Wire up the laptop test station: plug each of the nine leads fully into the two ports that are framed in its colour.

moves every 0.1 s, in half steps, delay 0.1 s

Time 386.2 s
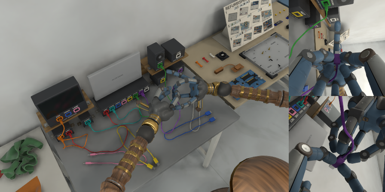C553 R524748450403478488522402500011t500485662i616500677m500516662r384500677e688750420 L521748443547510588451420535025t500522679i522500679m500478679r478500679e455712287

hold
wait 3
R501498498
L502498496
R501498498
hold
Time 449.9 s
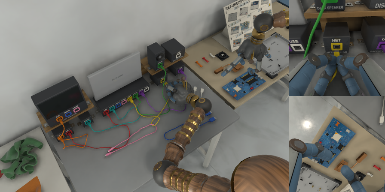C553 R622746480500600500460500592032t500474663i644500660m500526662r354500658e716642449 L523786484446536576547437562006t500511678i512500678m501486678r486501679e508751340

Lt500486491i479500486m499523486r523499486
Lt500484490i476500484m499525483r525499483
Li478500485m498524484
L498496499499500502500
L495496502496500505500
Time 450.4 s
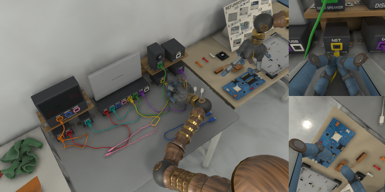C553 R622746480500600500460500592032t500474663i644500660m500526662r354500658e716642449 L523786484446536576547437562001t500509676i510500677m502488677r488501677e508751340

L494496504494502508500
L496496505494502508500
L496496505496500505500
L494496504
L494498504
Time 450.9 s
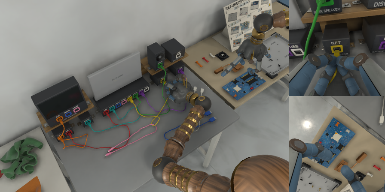C553 R622746480500600500460500592032t500474663i644500660m500526662r354500658e716642449 L522785486445536575550443565001t500509676i510500677m502488677r488501677e508748343

L497498503
L497498501
L497500501
hold
L498500499
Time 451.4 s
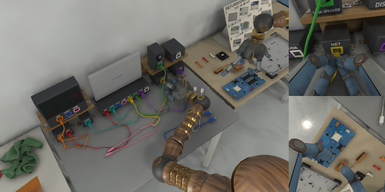C553 R622746480500600500460500592032t500474663i644500660m500526662r354500658e716642449 L521785487445536575550443565001t500509676i510500677m502488677r488501677e508748344

hold
L497498501t500489494i482501489m499519488r519499488
Lt500491495i485501491m499517490r517499490
L495498502t500490494i483501489m498518489r518499489
Lt500488492i481500487m498521486r521499486
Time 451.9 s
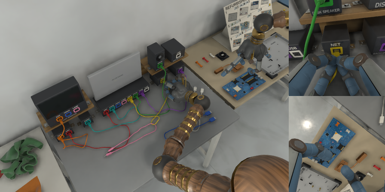C553 R622746480500600500460500592032t500474663i644500660m500526662r354500658e716642449 L521785488445536575550443565002t500509677i510499677m502488677r488501678e508748344

Lt500486491i478501485m498524484r524499484
hold
hold
L495498502
L492498507
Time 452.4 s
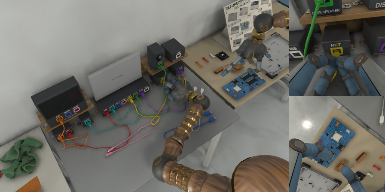C553 R622746480500600500460500592032t500474663i644500660m500526662r354500658e716642449 L520785488445536575550443565001t500509677i510499677m501488677r488501678e508748344

L491498509
L492498507
L489498510
L488498512
L487498514
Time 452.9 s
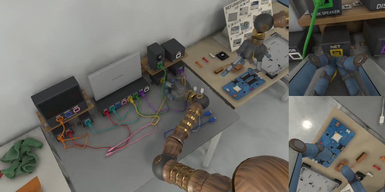C553 R622746480500600500460500592032t500474663i644500660m500526662r354500658e715642449 L520785489445536575550443565001t500509676i510499677m501488677r488501678e508747346

L487498514
L484496515t500490494i482501489m499520488r520499488
L483496519t500494496i488501493m499514492r514499492
Lt500498499i494501497m499509496r508499496
Lt500499500i496501498m499506497r506499497
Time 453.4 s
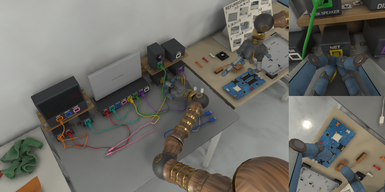C553 R622746480500600500460500592032t500474663i644500660m500526662r354500658e715642449 L519785490445537575550443565002t500509676i510499677m501487677r488500678e508746347

L487496509
L493496501
L495498498
L496498498t500497498m499508496
Lt500496498i493501496m498510496r509499496
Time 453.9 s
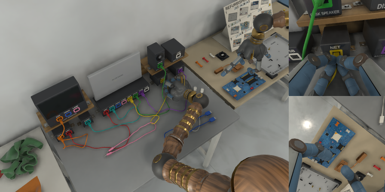C553 R622747481500600500460500592032t500474663i644500660m500526662r354500658e715642449 L519785490445537575550443565004t500510678i511499678m502486678r487501678e508746346

Lt500495497i492501495m498511495r510499495
Li491501495m499512494r511499494
Lt500494496i489501494m499513493r513499493
L496496500500500500500
L497496501494500495500t500499498i495501496m499507495r507499495
L497494503486500492500t500508501i506501500m499496499r496499499
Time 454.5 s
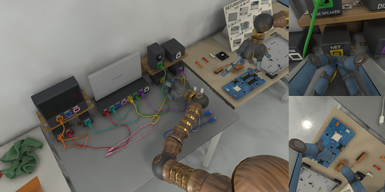C553 R622746480500600500460500592032t500474663i644500660m500526662r354500658e715642449 L519785489445538575550443565003t500510677i511500677m501487678r487501678e507747346

L496494505483500488500t500515502i514500502m499488501r488499501
L496492505480500487500i514500502m499487501r487499501
L497494501480500487500m499489502
L498494499482500487500m499495501r496500501
L501492498484500491500t500501500m500499500
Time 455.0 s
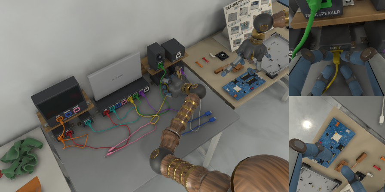C553 R622747480500600500460500592032t500474663i644500660m500526662r354500658e716642449 L518785490450556567544450575031t500525679i525500679m500474679r474500678e506742350

L502488496492500494500e489476519
L503484493497500497500e483476514
L503480488e483480508
L516476479
L525466469
